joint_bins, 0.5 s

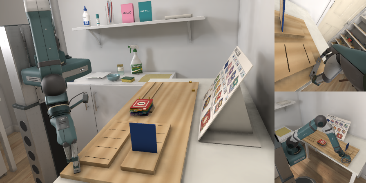R joints 36 45 113 -14 6, 512 -301 35, 2 7 -100, 76 -65 -3, 45, tips 14 6 121, 15 88 122, 6 44 74. Torso joints 723. Base. Camera 992 -650 414, -53 79 -31, 84 53 -9

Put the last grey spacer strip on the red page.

128 134 125 125 126 106 129 131 124 128 124 123 128 128 128 128 128 128 128
